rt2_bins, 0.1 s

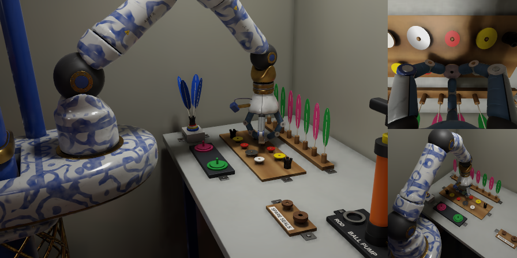R 561 26 27, 0 0 -100, 61 80 -1, 28, tips 0 -23 132, 19 11 132, -18 10 132. Base. Camera -19 -911 475, 34 88 -35, 92 -38 -6

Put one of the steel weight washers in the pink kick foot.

0 120 131 133 128 128 128 212 128 128 128 128 128 128 128 128 128 128 128 128
